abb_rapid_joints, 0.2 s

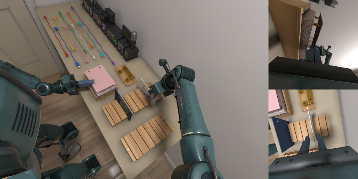R joints 80 33 -87 78 -85 71 -41, 548 -114 139, 3 33 -94, 99 -12 -1, 26. L joints -11 49 -51 118 81 37 -145, 359 124 85, 90 -44 1, 1 5 100, 0. Torso joints 432. Base. Camera 209 -249 665, 43 31 -85, 74 -65 14
T_ROB_R: MoveAbsJ [79.8,33.1,-87.1,78.1,-84.7,70.8,-40.6], vmax, fine, tool0;
T_ROB_R: g_MoveTo 25.5;
T_ROB_L: MoveAbsJ [-11.3,48.6,-51.4,118.2,81.4,36.8,-145.1], vmax, fine, tool0;
T_ROB_L: g_MoveTo 0.3;
Set_torso [432.3];
Set_base [0.0,0.0,0.0];

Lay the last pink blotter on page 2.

T_ROB_R: MoveAbsJ [79.6,33.0,-87.2,77.9,-84.8,70.5,-40.7], vmax, fine, tool0;
T_ROB_L: MoveAbsJ [-11.2,48.5,-51.4,118.0,81.4,36.7,-145.1], vmax, fine, tool0;
T_ROB_L: g_MoveTo 0.0;
